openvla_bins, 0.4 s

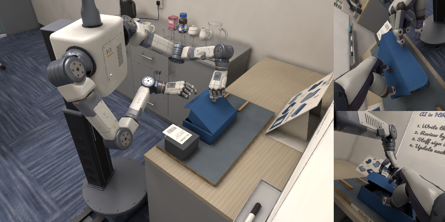R 122 -83 1197, 74 48 47, 66 -35 -67, 27, tips 15 18 124, 16 76 125, 6 43 74, -10 40 66, -21 39 59. L 255 -72 1175, 29 70 65, 53 -69 50, 27, tips 14 -17 124, 16 -74 125, 7 -44 71, -10 -40 63, -22 -39 57. Camera 1663, 1 -78 -63

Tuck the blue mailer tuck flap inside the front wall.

129 127 129 127 129 128 72 128 128 128 128 128 128 128 128 128 128 128 128 128 128 128 116 136 118 128 129 128 81 128 128 128 128 125 128 128 128 128 128 128 128 128 128 128
